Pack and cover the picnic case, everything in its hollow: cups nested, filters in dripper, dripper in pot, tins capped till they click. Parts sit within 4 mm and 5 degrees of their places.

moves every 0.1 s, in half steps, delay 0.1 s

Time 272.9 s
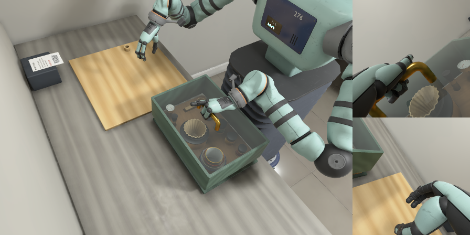C553 R484652433500600501431500427041t512512605i520566605m506566605e524653502 L532662368457590492576541550000t553419566i519464549m504462545e616644326

L511500507498500500500e502500500
L507508505497500504500e504498498
L506510503497500504500e506502499
L506510503497500504500e506504499
L506510501497500504500e506502499
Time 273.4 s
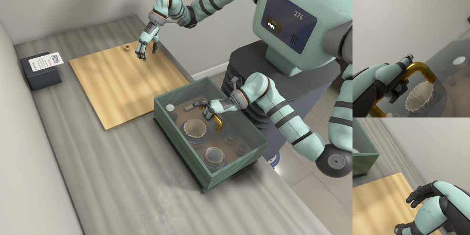C553 R484652433500600501431500427041t512512605i520566605m506566605e524653502 L534665369454588490575544549000t553419566i519464549m504462545e617645326

L506510501499500504500e506502499
L500508500499500504500e502500500
L496506499e498498498
L498498498
hold
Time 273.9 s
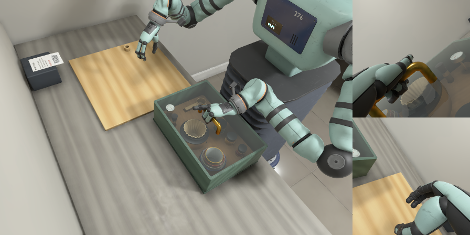C553 R484652433500600501431500427041t512512605i520566605m506566605e524652502 L533669369451586488573548548000t553419566i519464548m504462544e618645326

hold
hold
L502498500498500500500i500499499m500499500
Li499498516m500501517
Li500483534m500488538
Li500471536m500469544
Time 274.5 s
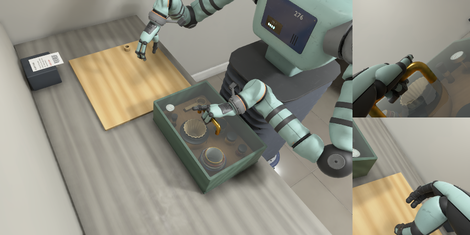C553 R484652433500600500431500427041t512512605i520566605m506566605e524652502 L533669369450586488573549548000t553419566i518465556m504465552e618645326

Lt501501501i501468525m500463533
Li501482509m500475514
Li501491502m500489504
hold
L506488501i500498500m500499500
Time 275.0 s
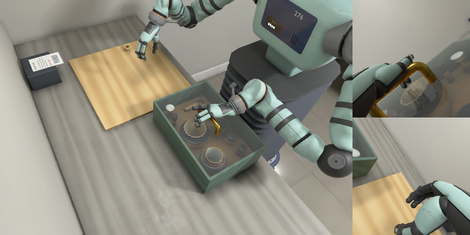C553 R484652433500600500431500427041t512512605i520566605m506566605e524652502 L533669368451586488573549548000t554420567i520434588m504430593e618645326

L514470502
L523454505
L533440508e506498497
L535440506e505498495
L526452499e505498495
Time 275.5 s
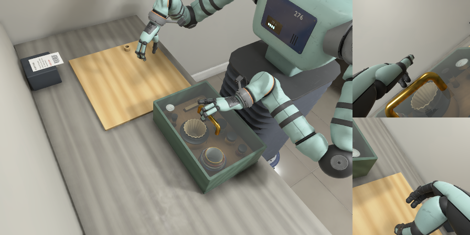C553 R484652433500600500431500427041t512512605i520566605m506566605e524652502 L538658370451586488573549548000t554420567i519433588m504430593e620645326

L519466488e518504500
L510476485502502500500e556560548
L506478479502504502500e586618623
L510482452498498502500e588624675
L514488420e564578645
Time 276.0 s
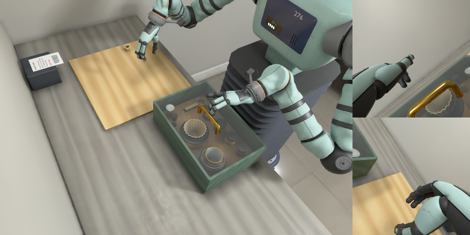C553 R484652433500600501431500427041t512512605i520566605m506566605e524653502 L542650365451587490574547547000t554420567i519433588m504430593e635664349

L512490402
L510488398
L508484400
L509484406
L510484416
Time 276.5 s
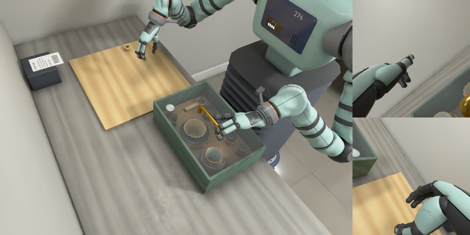C553 R484652432500600501431500427041t512512605i520566605m506566605e524653502 L544647338451586489573548548000t554420567i519433588m504430593e645661343

L508486435498498500500
L505490457
L502494480
hold
hold
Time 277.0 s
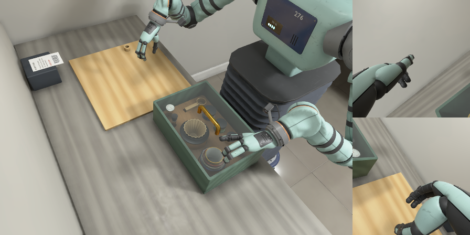C553 R484652433500600501431500427041t512512605i520566605m506566605e524653502 L545645325451586488573548548000t554420567i519433588m504430593e648656337

hold
L502496502
hold
hold
hold
